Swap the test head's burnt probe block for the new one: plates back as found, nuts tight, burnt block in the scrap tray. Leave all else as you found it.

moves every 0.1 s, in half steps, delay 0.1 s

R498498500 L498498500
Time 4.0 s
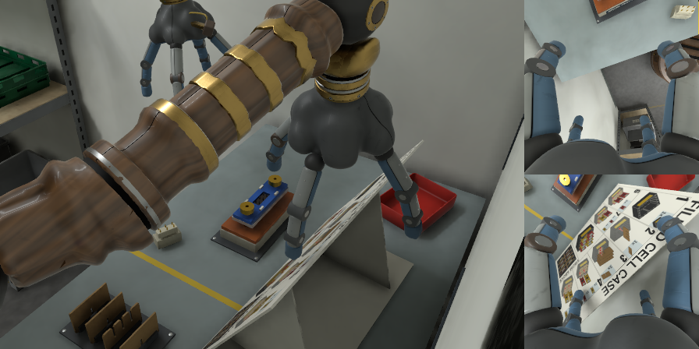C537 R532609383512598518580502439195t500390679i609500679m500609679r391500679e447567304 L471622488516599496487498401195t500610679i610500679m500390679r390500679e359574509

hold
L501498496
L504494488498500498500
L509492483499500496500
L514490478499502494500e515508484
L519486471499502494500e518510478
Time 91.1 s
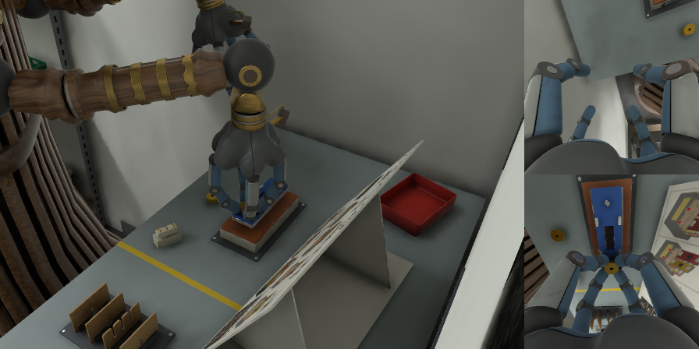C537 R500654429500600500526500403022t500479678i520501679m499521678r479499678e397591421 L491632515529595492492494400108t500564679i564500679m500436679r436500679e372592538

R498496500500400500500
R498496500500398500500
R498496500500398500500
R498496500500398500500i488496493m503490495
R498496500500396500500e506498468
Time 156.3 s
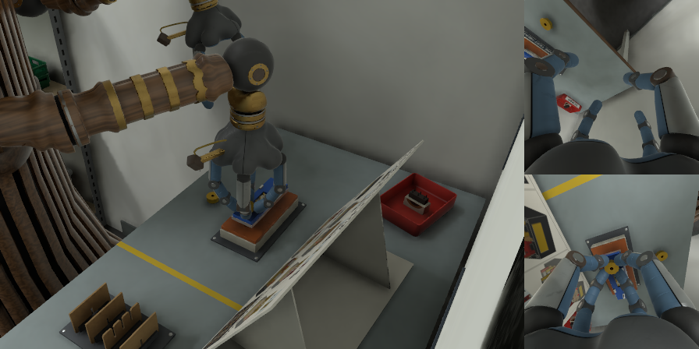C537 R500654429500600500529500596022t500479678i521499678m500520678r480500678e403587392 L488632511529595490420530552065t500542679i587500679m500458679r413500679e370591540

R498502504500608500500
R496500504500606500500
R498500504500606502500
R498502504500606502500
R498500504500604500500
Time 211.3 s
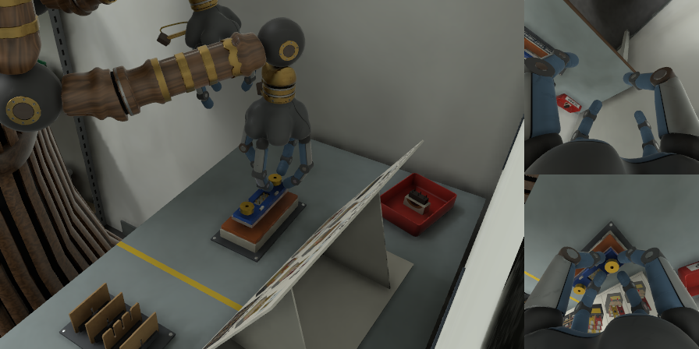C537 R514653451500600500591500459039t500471679i529500679m500529679r471500678e415594419 L488632511529595490420530552065t500542679i587500679m500458679r413500679e370591540

R498498500498404500500
R498498500500404502500
R498498502500404502500
R500500502500404500500
R498500500500402500500
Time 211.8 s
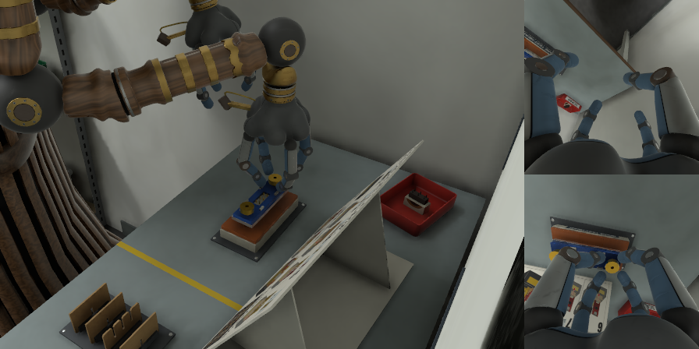C537 R514653451500600500588500548039t500471679i529500679m500530679r470500678e415594418 L488632511529595490420530552065t500542679i587500679m500458679r413500679e370591540

R498498500500402500500
R498498500500404500500
R498498500500404500500
R498498500500404500500
R498498500500404500500
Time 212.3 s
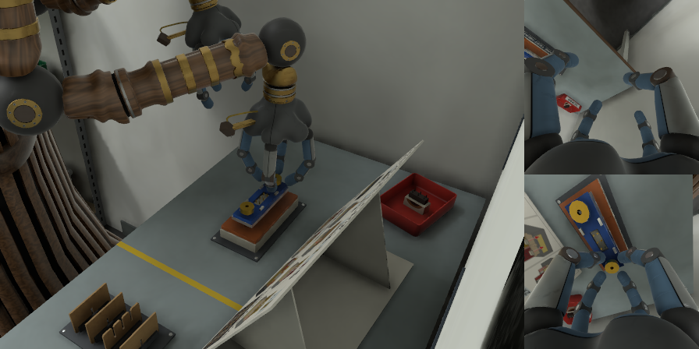C537 R514653451500600500514500599039t500471679i529500679m500530679r470500678e416594417 L488632511529595490420530552065t500542679i587500679m500458679r413500679e370591540

R498500500500402500500
R498500500500402500500e505498486
R498498500500404500500
R498498500500414498500
R498500500500426498500
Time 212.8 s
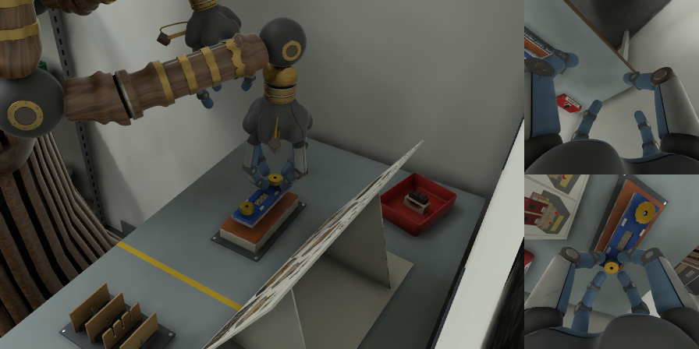C537 R514653451500600500429500570039t500471679i529500679m500530679r470500678e417593414 L488632511529595490420530552065t500542679i587500679m500458679r413500679e369591540

R498500500498442500500
R498500502498456500500
R498500500500474500500
hold
hold
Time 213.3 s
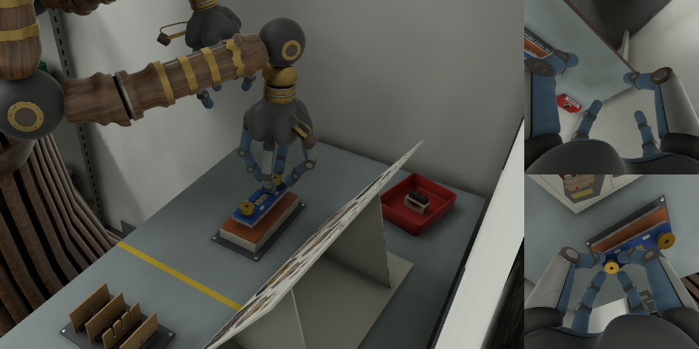C537 R514653451500600499404500527039t500471679i529500679m500530679r470500678e417593413 L488632511529595490420530552065t500542679i587500679m500458679r413500679e369591540

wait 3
R498500502
hold
hold
Rt500501500i499500500m500499500
Rt500506500i494500500m500493500r506500500
Rt500512500i488500500m500488500r511500500
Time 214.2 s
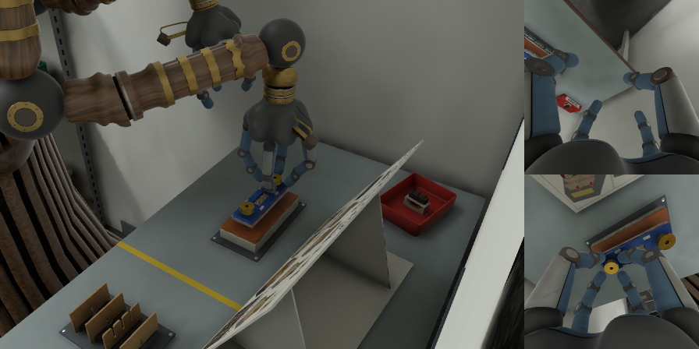C537 R514653451500600499404500527038t500471679i529500679m500529679r471500678e417593413 L488632511529595490420530552065t500542679i587500679m500458679r413500679e369591540

Rt500511500i489500500m500489500r511500500
Rt500502499i496500498m500496498r503500499
Rt500503496i495500495m500494495r505500496
Rt500505495i492500494m499491493r508499494
R498498500500510500500t500504497i495501497m499494496r506500496
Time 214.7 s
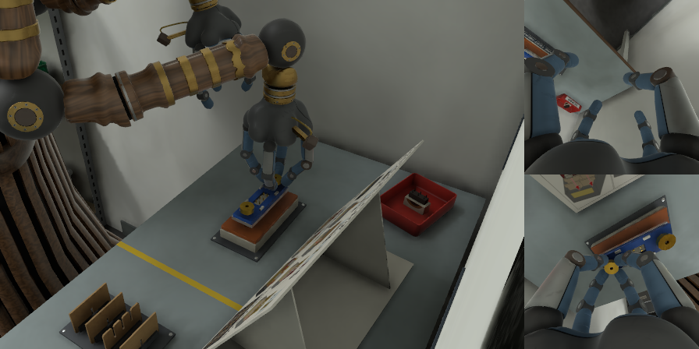C537 R514654451500600499404500527023t500478678i521499677m500521678r478500678e417593413 L488632511529595490420530552065t500542679i587500679m500458679r413500679e369591540

R498496500500526500500r505500497
R498496500500554498500m500495498
R498496500500580498500i496500498
R498496500500594500500t500505498i495500498m500493497r506499497
R498496500500598500500i493500497m500492496r508499496
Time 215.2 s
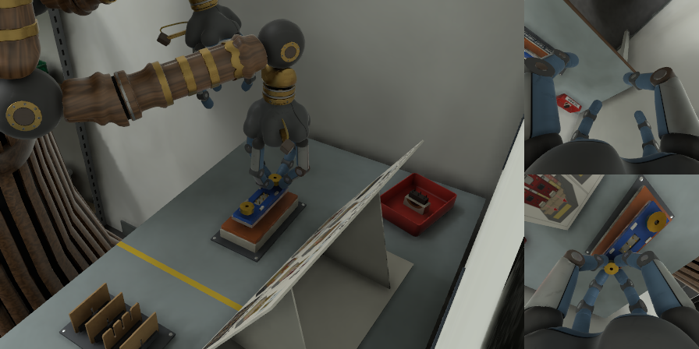C537 R514654451500600500427501569023t500479678i521500677m500521678r478500678e417593414 L488632511529595490420530552065t500542679i587500679m500458679r413500679e369591540

R498496500500598500500t500506497i492500496m500490495r509499495
R498496500500598500500
R498496500500600500500
R498496500500600498500
R498496500500598498500
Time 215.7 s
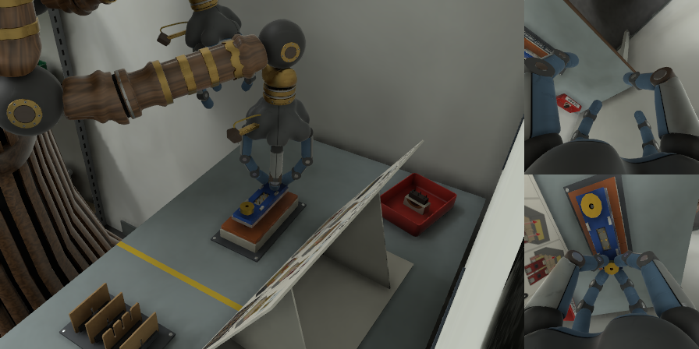C537 R514654451500600500513500599022t500479677i520500677m500521678r478500677e416594416 L488632511529595490420530552065t500542679i587500679m500458679r413500679e369591540

R498496500500596500500
R500496500500594500500
R498496500500594500500
R498496500500594500500
R498496500500594500500
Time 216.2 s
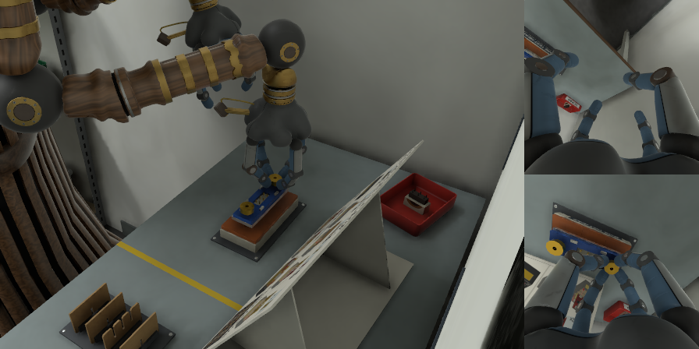C537 R514654451500600500590500543022t500479677i520500677m500521678r479500677e415594419 L488632511529595490420530552065t500542679i587500679m500458679r413500679e369591540

R498496498500594498500
R498496498500594498500
R498496500500594500500
R498496500500594500500
R498496500500592500500
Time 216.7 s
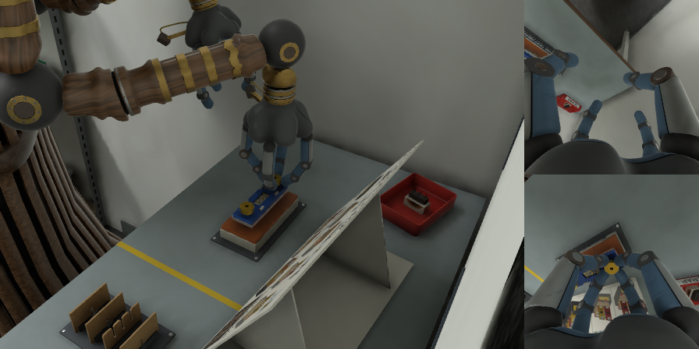C537 R514654451500600500590500456022t500479677i521500677m501521678r479500677e415594420 L488632511529595490420530552065t500542679i587500679m500458679r413500679e369591540

R498496498500592500500
R496496500500594500500
R496496500500594498500i492500496m499491495r507500497
R496498500500594498500
R496496500500594500500e502502498
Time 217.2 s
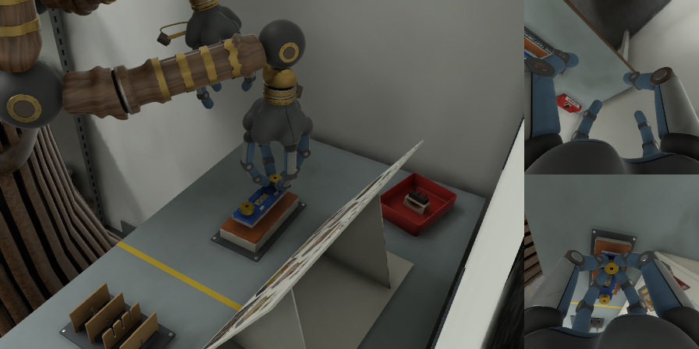C537 R514654451500600500531500405022t500479678i521499678m501521678r479500677e414594422 L488632511529595490420530552065t500542679i587500679m500458679r413500679e369591540

R498496500500594500500
R498498500500594500500
R496496500500594500500
R496496500500594500500
R498498500500594500500
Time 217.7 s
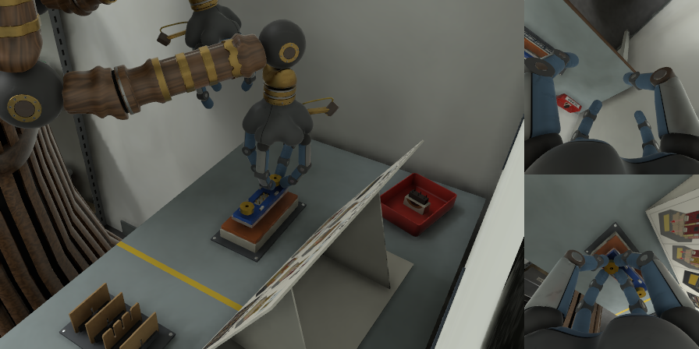C537 R514654451500600500445500417022t500479678i521499677m500520677r479500677e414594422 L488632511529595490420530552065t500542679i587500679m500458679r413500679e369591540

R498498500500582500500
R496496500500546500500
hold
Ri494500498m499493497r507499497
hold
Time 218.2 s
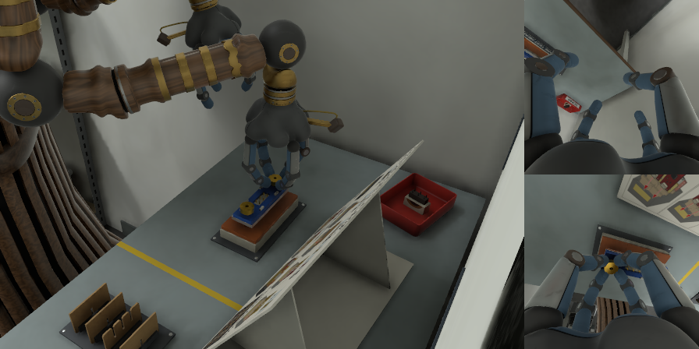C537 R514654451500600500413500451022t500479678i521499678m500520677r478500677e414594423 L488632511529595490420530552065t500542679i587500679m500458679r413500679e369591540

Rt500503498i497500498m500496498r504500498
R498496502t500501499i499500499m500499499r501500499
R498494502498496500500t500499500i501500500m500501500r499500500
R498494500500492498500t500499500i501500500m500501500r499500500
R498496500500480500500t500498500i502500500m500502500r498500500
R498498500500446500500t500497500m500502500r497500500
R498498500500416500500t500496500i504500500m500504500r496500500
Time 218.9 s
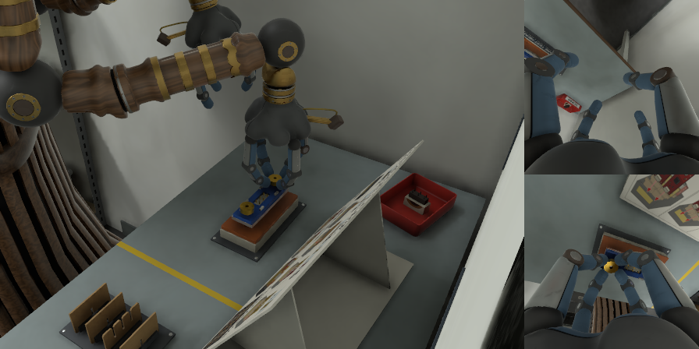C537 R514653451500600500417500444026t500476678i523499678m500522678r477499678e414594423 L488632511529595490420530552065t500542679i587500679m500458679r413500679e370591540

R498500500500404500500t500496500i505500500m500505500r496500500
R498500500500402500500t500497501m500505501r496501501
R498498500500404500500t500498501i504501501
R498498500500404500500m500503501
R498498500500402500500t500499500
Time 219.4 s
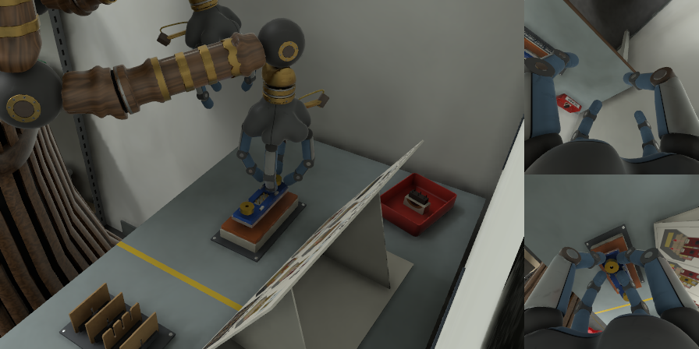C537 R514653451500600500489500401037t500471679i528499678m500528679r472500678e414594422 L488632511529595490420530552065t500542679i587500679m500458679r413500679e370591540

R498498502500402500500r499500500
R500498500500404500500
R500500500500404500500
R498500500500404500500
R498498500498404500500
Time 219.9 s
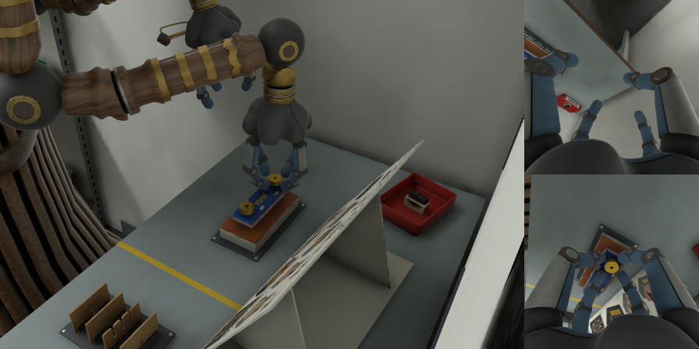C537 R514653451500600500573500432040t500470679i529500679m500530679r471500678e414594420 L488632511529595490420530552065t500542679i587500679m500458679r413500679e370591540

R498498500498404500500
R498498500500402502500
R498498500500402502500
R498498500500404500500
R498500500500404500500
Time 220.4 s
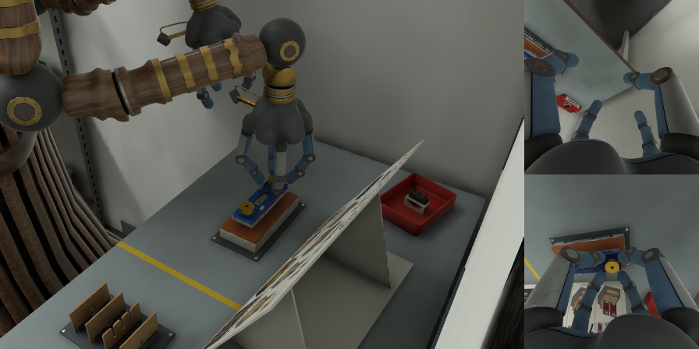C537 R514653451500600500598500518040t500470679i529500679m500530679r471500678e415594419 L488632511529595490420530552065t500542679i587500679m500458679r413500679e370591540

R498500500500404500500e507498488
R498498502500404500500
R498498502500402500500
R498498500500404500500
R498498500500404500500
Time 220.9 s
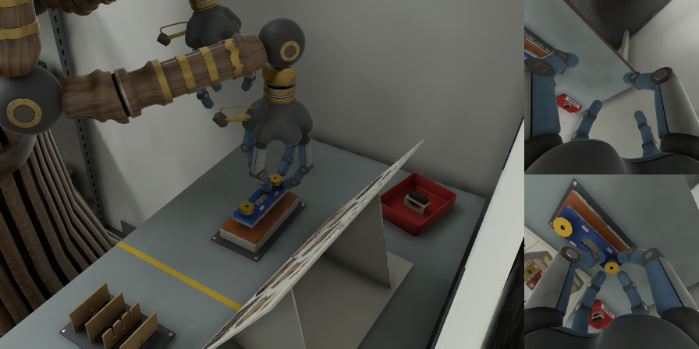C537 R514653451500600500545500589040t500470679i529500679m500530679r471500678e416594417 L488632511529595490420530552065t500542679i587500679m500458679r413500679e369591540

R498498500498404500500
R498500500500402500500
R498500500500402500500
R498498500500404500500
R498498500500406500500
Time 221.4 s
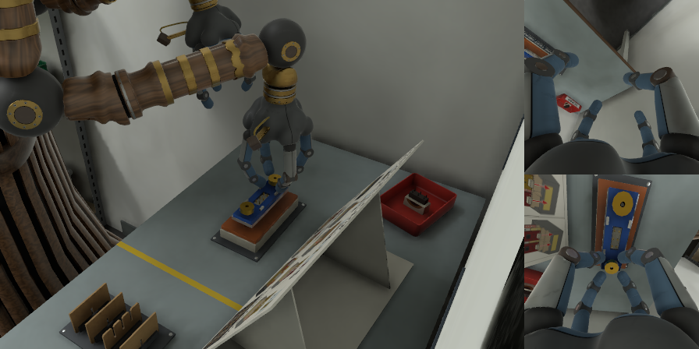C537 R514653451500600500456500590040t500470679i529500679m500530679r471500678e417594415 L488632511529595490420530552065t500542679i587500679m500458679r413500679e369591540

R498498500500416500500
R498500500500430500500
R498500502500444500500
R498502500500458498500
R498502500500478498500
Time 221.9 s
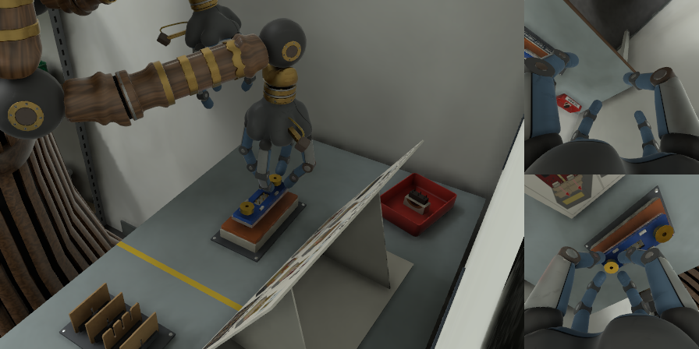C537 R514653451500600500407500537040t500470679i529500679m500530679r471500678e417593414 L488632511529595490420530552065t500542679i587500679m500458679r413500679e369591540

R498500500500494500500
R498498500
hold
Rt500502500i498500500m500497500r501500500
Rt500507500i492500500m500492500r507500500
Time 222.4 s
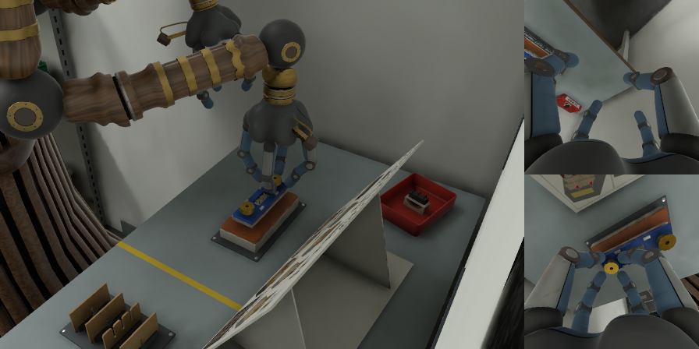C537 R514654451500600500404500527040t500470679i529500679m500530679r471500678e417593413 L488632511529595490420530552065t500542679i587500679m500458679r413500679e369591540

Rt500512500i488500500m500487500r511500500
Rm500494500r511500500
Rt500505500m500493499r505500500
Rt500502498i496500498m500495497r503500498
Rt500505496i492500495m500490495r507499495
Rt500509495i488500493m499486493r512499493
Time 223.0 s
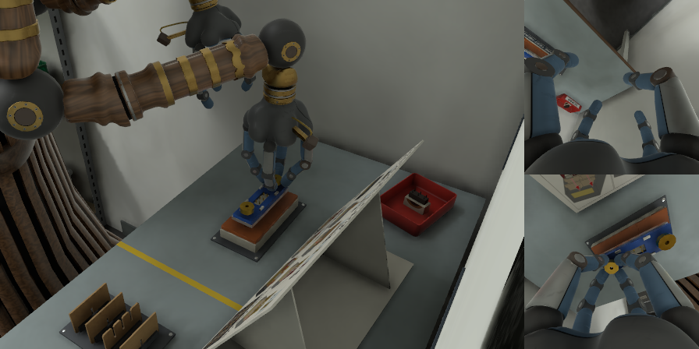C537 R514654451500600500404500527023t500479679i521500680m500521680r478500679e417593413 L488632511529595490420530552065t500542679i587500679m500458679r413500679e369591540

Ri488500493
R498498500500514500500r511500494
R498498500500532500500m500488493
R498498500500558500500i489500494
R498498500500584498500
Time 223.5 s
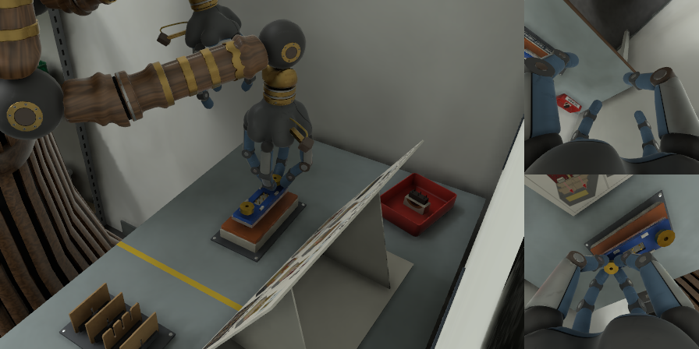C537 R514654451500600500408500538021t500479679i520500679m500520679r479500678e417593414 L488632511529595490420530552065t500542679i587500679m500458679r413500679e369591540

R498498500500596498500
R498498500500598500500
R498498500500598500500
R500498500500598500500
R500498500500598500500
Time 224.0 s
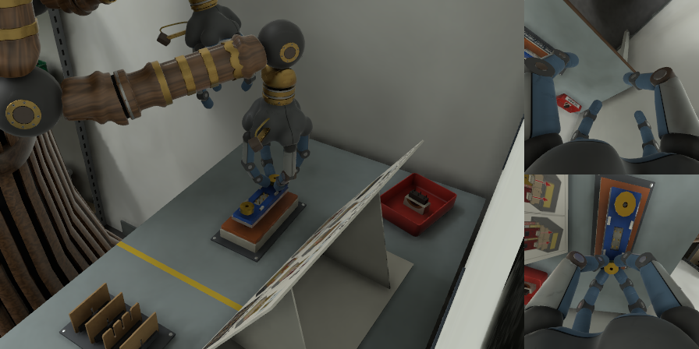C537 R514654451500600500470500595021t500480679i520500679m500521679r478500678e416594416 L488632511529595490420530552065t500542679i587500679m500458679r413500679e369591541

R498498500500598500500
R498498500500598500500
R500498500500598500500
R500498500500596500500
R498498498500594498500
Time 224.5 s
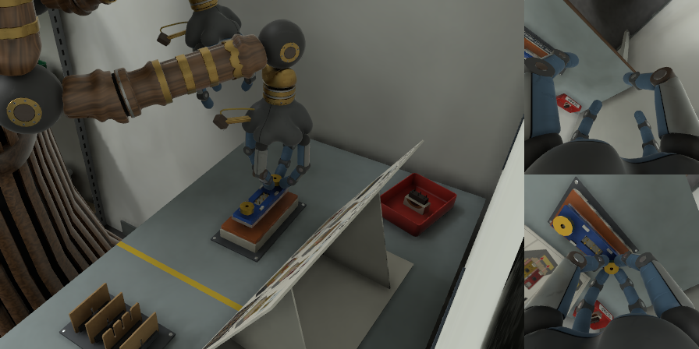C537 R514654451500600500559500581021t500480679i520500679m500521679r479500678e416594418 L488632511529595490420530552065t500542679i587500679m500458679r413500679e369591540

R498498498500592498500
R498498500500594500500e502500500
R498498498500594500500
R498498498500594500500
R498498498500594500500
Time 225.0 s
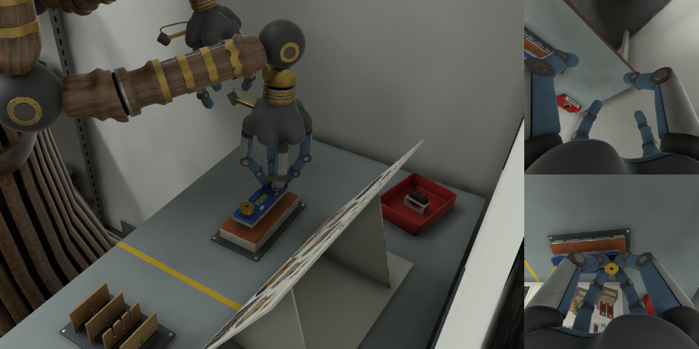C537 R514654451500600499600500505021t500480679i520500679m501521679r479501678e415594419 L488632511529595490420530552065t500542679i587500679m500458679r413500679e369591540

R498498498500594498500
R498498498500594498500
R498498498500594500500
R498498498500594500500
R496498498500594500500
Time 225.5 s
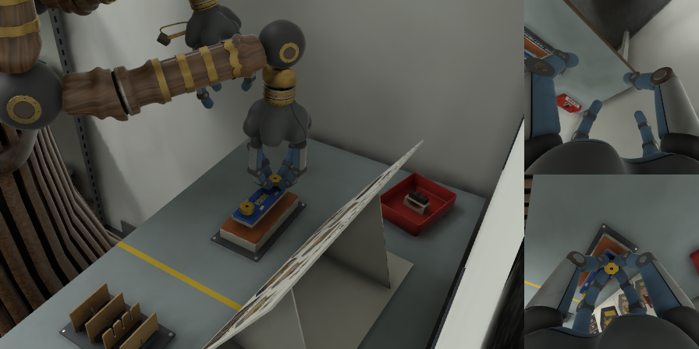C537 R514654451500600500566500425021t500480679i520500679m501521679r479501678e415594421 L488632511529595490420530552065t500542679i587500679m500458679r413500679e369591540

R496498498500594500500
R496498500498594500500
R496498500498594500500
R496498500500594498500
R496498500500594498500
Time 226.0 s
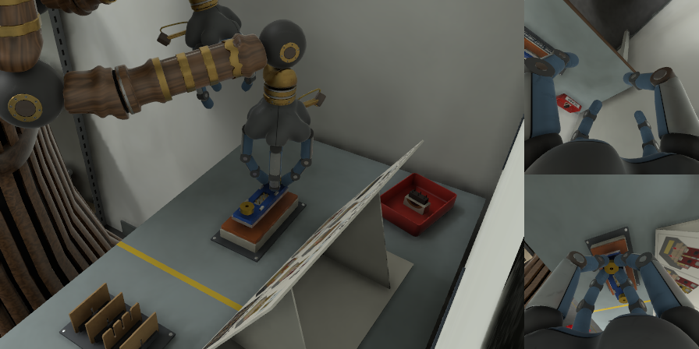C537 R514654451500600499483499402021t500480679i520500679m501521679r479500678e414594422 L488632511529595490420530552065t500542679i587500679m500458679r413500679e369591540

R496498500500592500500
R496498500500592500500
R496498500500576500500
R496498500500538500500
R496498500500510500500
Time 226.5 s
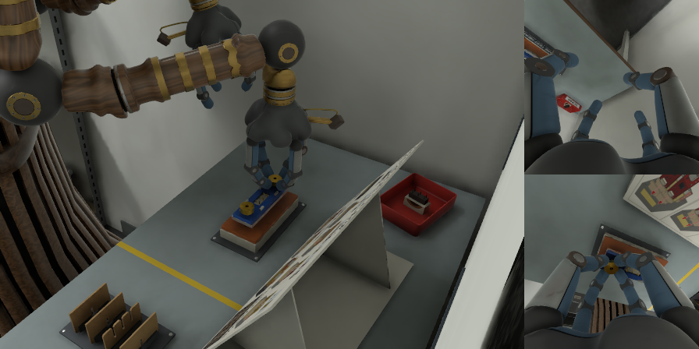C537 R514654451500600500415500447021t500480679i520500679m500520679r479500678e414594424 L488632511529595490420530552065t500542679i587500679m500458679r413500679e369591540

hold
hold
R496496500t500505497i494499497m500493497r506500497
R496492500500496500500t500501500i499500500m500499500r501500500
R498494500500492500500t500499500i501500500m500501500r499500500
R498494502500482500500t500499500i501500500m500502500r499500500
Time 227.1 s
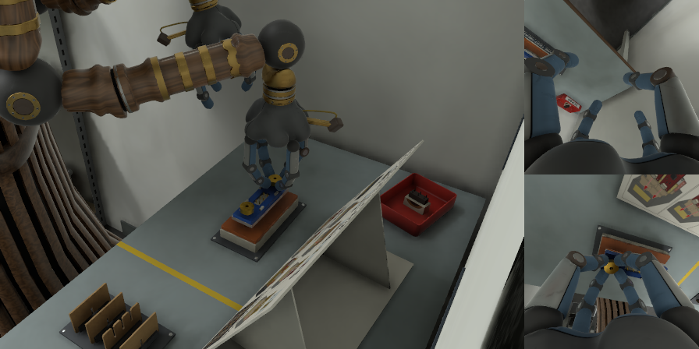C537 R514654451500600500413500451023t500478679i521500679m500521679r478500679e413594424 L488632511529595490420530552065t500542679i587500679m500458679r413500679e369591540

R498496502500452500500t500498499i502500499m500502499r498500499
R498498500500420500500t500498499i503500499m500503499r497500499
R498500500500404502500t500493500i508500500m500507500r492500500
R498498500500402502500t500494500i507500500r494500501
R498498500500404500500
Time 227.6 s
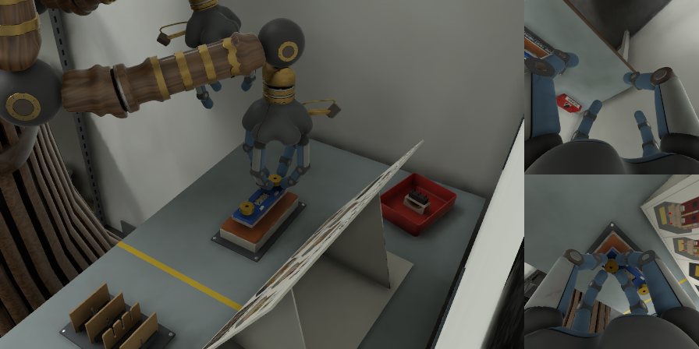C537 R514653451500600500451500413031t500475679i525500678m500525678r474500678e414594423 L488632511529595490420530552065t500542679i587500679m500458679r413500679e369591540

R498500500500404500500
R498500500500404500500
R498498502500402500500
R498498500500402500500e505500488
R498498500500404500500
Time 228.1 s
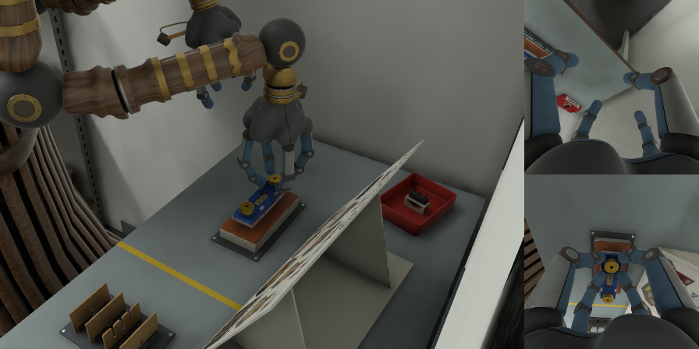C537 R514653451500600500540500408039t500470679i530500679m500529679r470500679e414594422 L488632511529595490420530552065t500542679i587500679m500458679r413500679e369591540

R498498500500404500500
R498500500500404500500
R498500500500404500500
R498498500500404500500
R498498500500402500500
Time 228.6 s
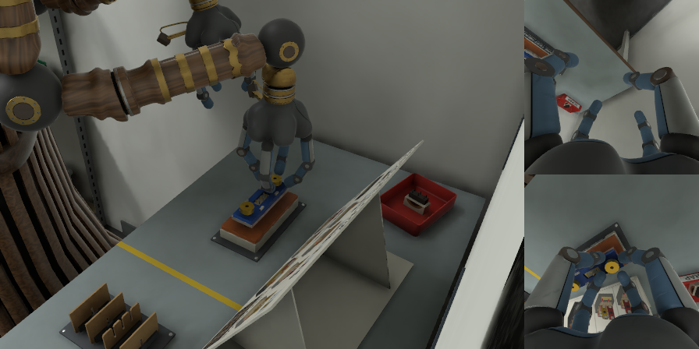C537 R514653451500600500597500477039t500470679i530500679m500529679r470500679e415594419 L488632511529595490420530552065t500542679i587500679m500458679r413500679e369591540

R498498500498402500500
R498498500498404500500
R498498502500404500500
R500498500500404502500
R500498500500404500500
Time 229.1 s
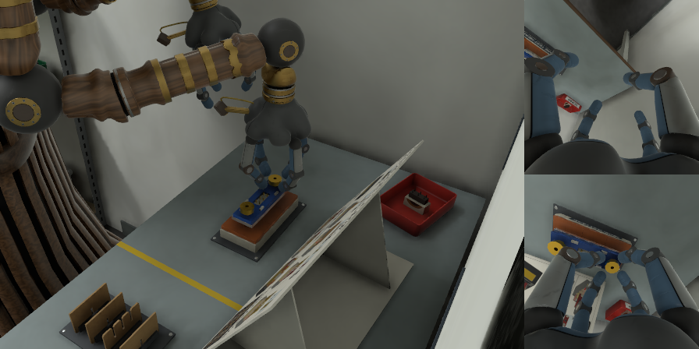C537 R514653451500600500577500564039t500470679i530500679m500529679r470500679e415594418 L488632511529595490420530552065t500542679i587500679m500458679r413500679e369591540

R498500500500404500500
R496500500500402500500
R498498500500402500500
R498498502498404500500
R498498502498404500500
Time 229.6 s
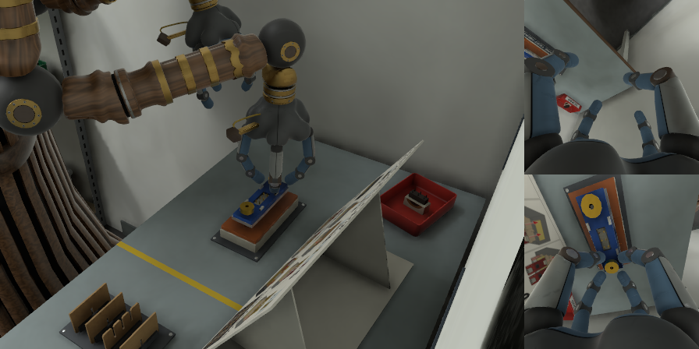C537 R514653451500600500495500600039t500470679i530500679m500529679r470500679e416594416 L488632511529595490420530552065t500542679i587500679m500458679r413500679e369591540

R498498500500404500500
R498500500500404500500
R498500500500412500500e505500486
R498498500500426500500
R498500500500442500500
